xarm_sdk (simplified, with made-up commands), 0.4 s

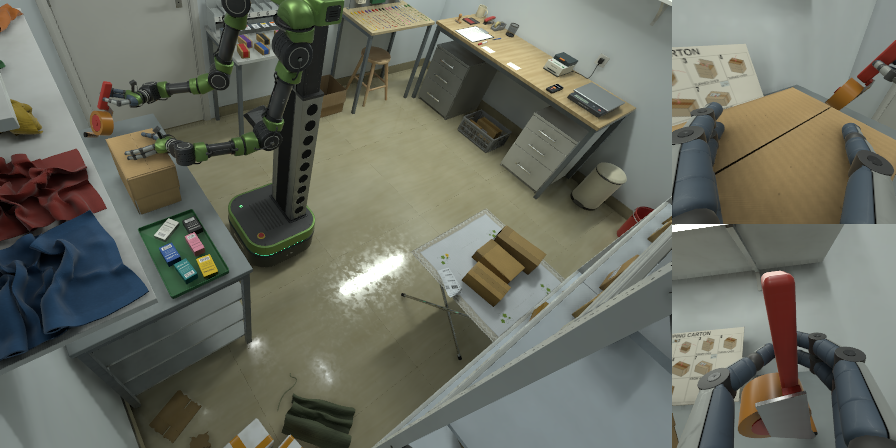R 664 -354 243, 96 2 27, 2 -100 -1, 15, tips 0 -16 144, 12 16 147, -12 17 146. L 640 -18 227, 77 -60 -22, -62 -78 -8, 126, tips 0 75 145, 12 -74 147, -12 -75 146. Base. Camera 809 1331 1333, -46 -43 -77, -81 57 16
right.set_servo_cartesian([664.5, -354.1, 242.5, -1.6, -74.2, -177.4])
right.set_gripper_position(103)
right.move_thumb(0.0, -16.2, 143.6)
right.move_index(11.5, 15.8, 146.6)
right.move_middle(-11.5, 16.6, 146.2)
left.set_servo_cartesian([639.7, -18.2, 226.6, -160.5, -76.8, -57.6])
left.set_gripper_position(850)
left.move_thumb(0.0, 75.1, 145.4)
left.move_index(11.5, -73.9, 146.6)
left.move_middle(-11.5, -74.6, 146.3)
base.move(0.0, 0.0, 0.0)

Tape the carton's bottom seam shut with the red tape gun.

right.set_servo_cartesian([660.6, -326.3, 371.8, -13.9, -84.4, -165.1])
right.set_gripper_position(2)
right.move_thumb(0.0, 13.4, 126.6)
right.move_index(11.5, -11.2, 132.6)
right.move_middle(-11.5, -12.6, 133.1)
left.set_servo_cartesian([638.2, -17.4, 220.8, -161.2, -76.1, -56.6])
left.move_thumb(0.0, 76.4, 144.5)
left.move_index(11.5, -73.3, 147.5)
left.move_middle(-11.5, -75.6, 145.3)
base.move(0.1, 0.0, 0.0)
